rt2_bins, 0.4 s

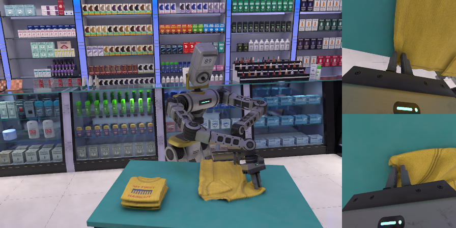R 611 -167 17, 34 -7 -94, -23 -97 -1, 11. L 371 -7 14, 0 0 -100, -75 -67 0, 12. Base. Camera 1229 -1220 679, -75 62 -24, 64 76 -3

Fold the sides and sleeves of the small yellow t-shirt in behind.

0 128 126 128 127 129 128 243 126 126 128 128 129 128 242 128 128 128
